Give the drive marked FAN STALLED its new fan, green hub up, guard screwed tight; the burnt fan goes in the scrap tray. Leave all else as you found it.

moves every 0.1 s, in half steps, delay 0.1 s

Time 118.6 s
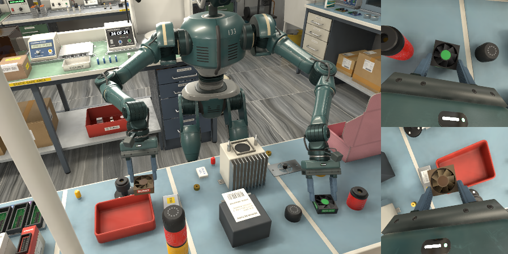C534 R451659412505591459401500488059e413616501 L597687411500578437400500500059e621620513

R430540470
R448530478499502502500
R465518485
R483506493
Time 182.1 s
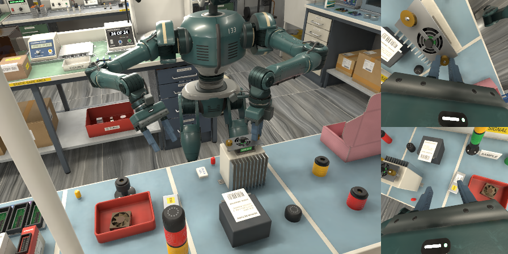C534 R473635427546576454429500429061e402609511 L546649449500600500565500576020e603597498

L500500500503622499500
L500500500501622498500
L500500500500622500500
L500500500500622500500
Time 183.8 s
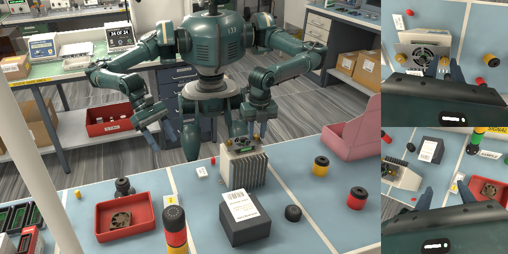C534 R473635427546576454429500429061e402609511 L546649449500600500598500522028e603596498

L500502500499378502500
L501500498499380502500
L501498498500378500500
L500500500500378500500
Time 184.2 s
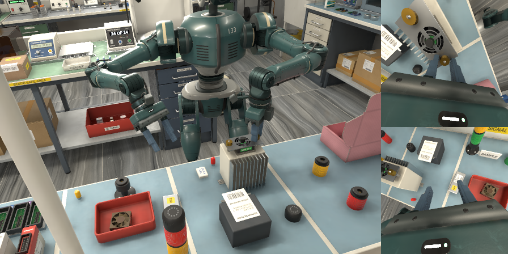C534 R473635427546576454429500429061e402609511 L547649449500600500544500590028e603597498

L500500500500378500500
L500500500498380499500
L500500500498380499500
L499500502499378502500
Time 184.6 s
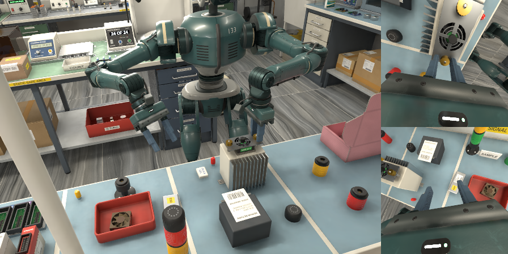C534 R473635427546576454429500429061e402609511 L547649449500600500457500590028e603598498

Re501500498 L500500500499378502500e502496501
L500500500500378500500
L500500500500380500500
L500500500500380500500
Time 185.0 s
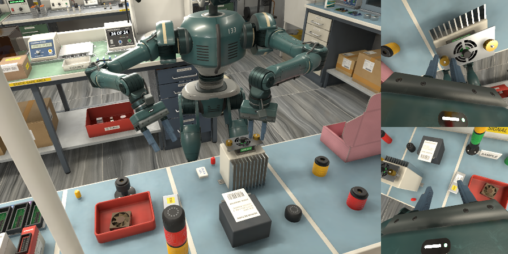C534 R473635427546576454429500429061e402609511 L546649449500600500403500523028e603597498

L500500500500378500500
L500500500500378500500
L500500500500380500500
L500500500500380500500
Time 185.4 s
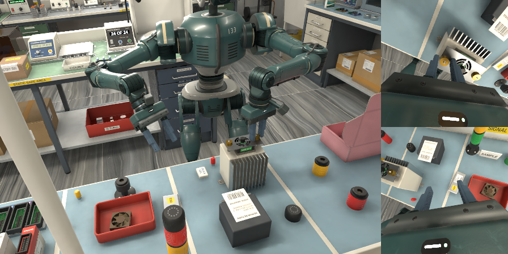C534 R473635427546576454429500429061e402609511 L546649449500600500421500438028e603598498

L500500500498378499500
L500500500498378499500
L500500500500378500500
L500500500500388500472
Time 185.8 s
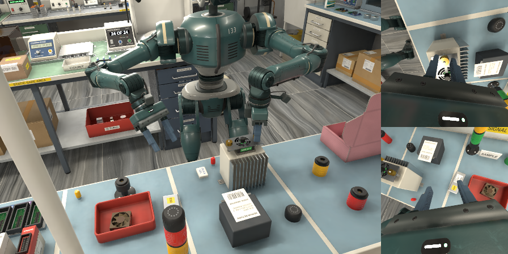C534 R473635427546576454429500429061e402609511 L547649449500600500499500400028e603599498

L500500500500428500500
hold
hold
L500500500500500500500
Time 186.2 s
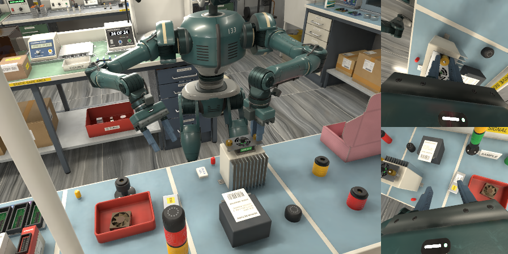C534 R473635427546576454429500429061e402609511 L546649449500600500541500409021e603599498

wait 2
L500500500500550500500
L501500498500600500500
L500500500500620500500
L500500500500620500500
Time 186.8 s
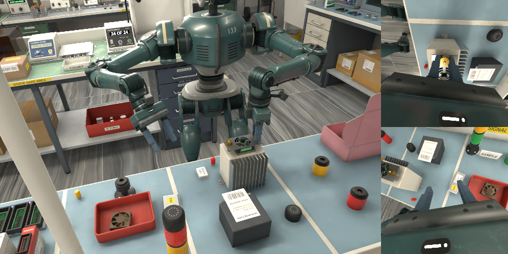C534 R473635427546576454429500429061e402609511 L546649449500600500495500400021e603599498

L500500500502620501500
L500500500503620499500
L500500500501622498500
L500500500500622500500
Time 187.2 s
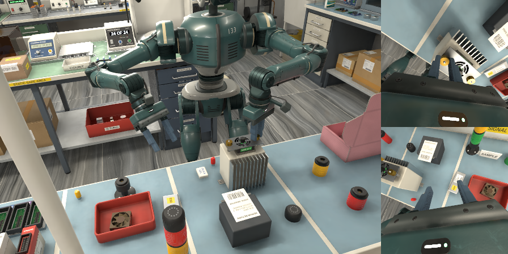C534 R473635427546576454429500429061e402609511 L546649449500600500420500441021e603598498

L500500500500622500500
L501500498500622500500
L500500500500622500500
L500500500500620500500
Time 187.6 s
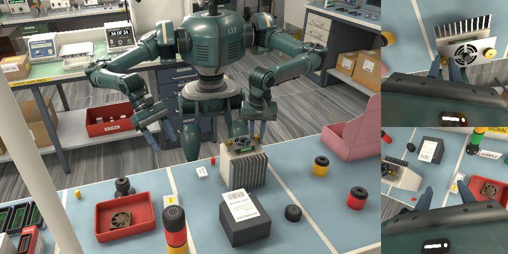C534 R473635427546576454429500429061e402609511 L546649449500600500404500526021e603598498

L500500500501620498500
L500500500501622498500
L501500498500622500500
L500500500500622500500
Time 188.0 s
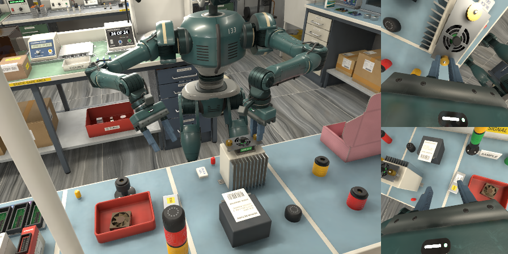C534 R473635427546576454429500429061e402609511 L546649449500600500460500592021e603597498

L500500500500620500500
L500500500500620500500
L500502500500622500500
L500502500501622498500
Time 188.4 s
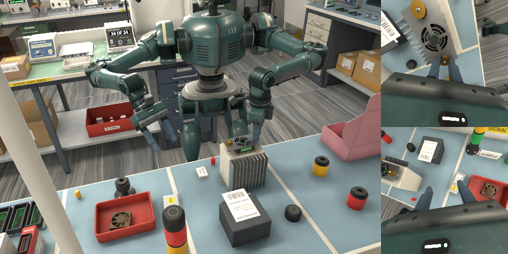C534 R473635427546576454429500429061e402609511 L546649449500600500547500588021e603597498

L500502500501622498500
L500502500501620498500
L500502500501620498500
L500502500501620498500
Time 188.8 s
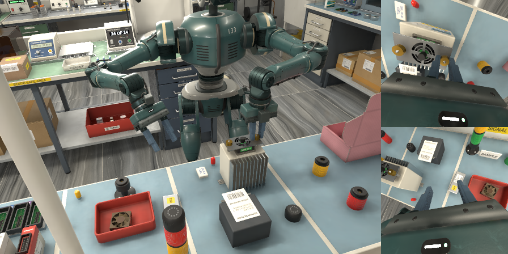C534 R473635427546576454429500429061e402609511 L546649449500600500598500519021e604597498

L500502500501622498500
L500502500501614498510
L500502500501572498508
L500500500500526500500
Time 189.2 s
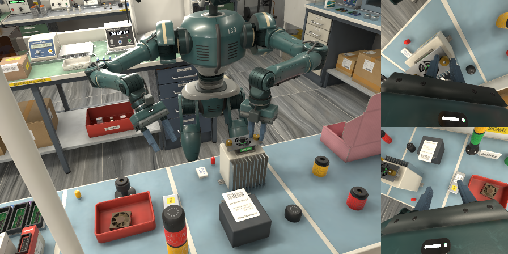C534 R473635427546576454429500429061e402609511 L546649449500600500580500440030e603596498

L500498500500504500500
hold
hold
hold
L501500498500458500500
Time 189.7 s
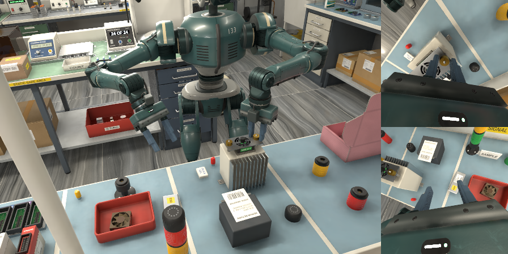C534 R473635427546576454429500429061e402609511 L546649449500600500577500436028e603596498

L501500498500416500500
L500500500500400500500
L500500500500400500500
L500500500500398500500
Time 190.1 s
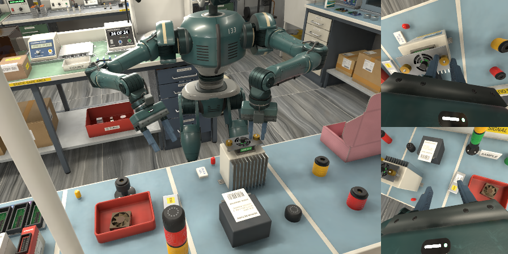C534 R473635427546576454429500429061e402609511 L547649449500600500599500489028e603597498

L500500500500398500500
L500500500498398499500
L500500500498398499500
L500500500500398500500
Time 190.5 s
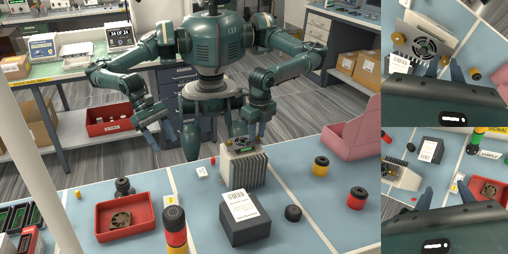C534 R473635427546576454429500429061e402609511 L547649449500600500580500560028e603597498

L500500500499398502500
L500500500499398502500
L500500500500406500471
L500500500500440500500
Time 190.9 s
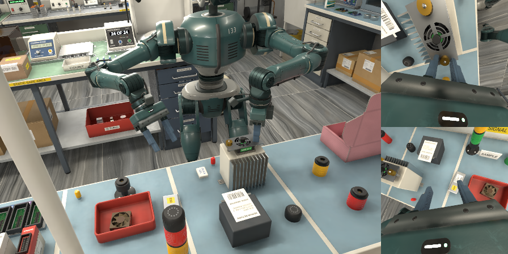C534 R473635427546576454429500429061e402609511 L547649449500600500518500598028e603597498

hold
hold
hold
hold
L499500497500542500500
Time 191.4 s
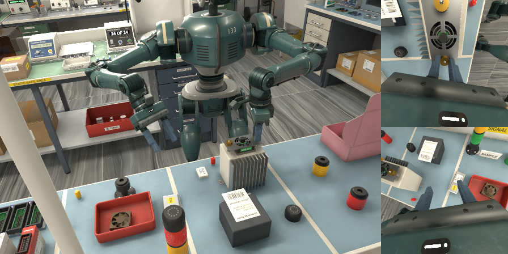C534 R473635427546576454429500429061e402609511 L547649449500600500500500600021e603598498

L499500497500584500500
L499500497500600500500
L498500499500602500500
L500500500500604500500
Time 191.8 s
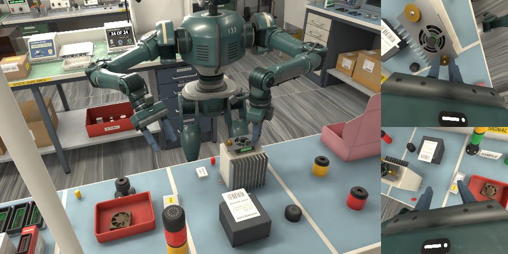C534 R473635427546576454429500429061e402609511 L547649449500600500554500584021e603597498

L500500500500606500500
L500500500500604500500
L500500500500602500500
L500500500501604498500
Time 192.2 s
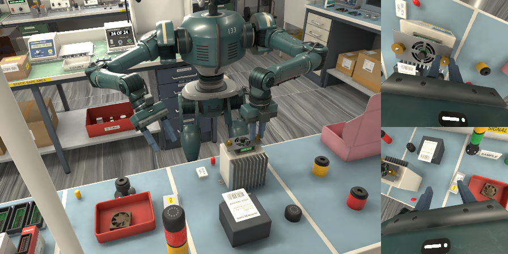C534 R473635427546576454429500429061e402609511 L547649449500600500597500524021e603597498

L500500500501604498500
L500500500500604500500
L500500500500596500500
L500500500501564498500
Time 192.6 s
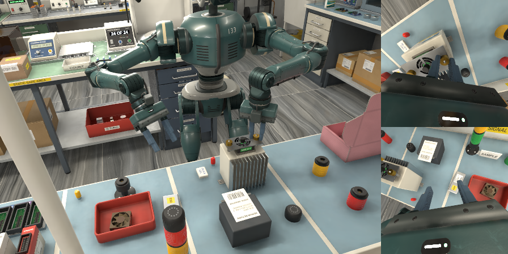C534 R473635427546576454429500429061e402609511 L546649449500600500588500452021e603597498

hold
L500500500500504500500
hold
L502500501500500500514
hold
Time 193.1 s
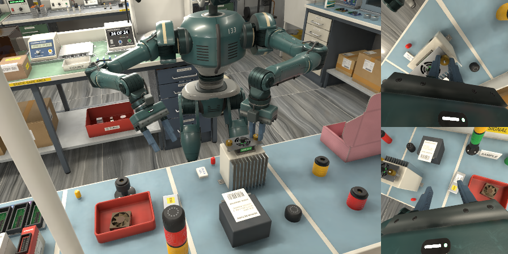C534 R473635427546576454429500429061e402609511 L546649449500600500577500436020e603597498

hold
hold
hold
L500492500
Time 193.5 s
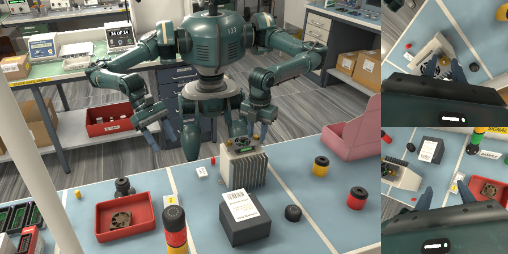C534 R473635427546576454429500429061e402609511 L547649449500600500577500436034e603597498

L498484499
L497470498500492500500
L490462497500478500500
L482460495500456500500
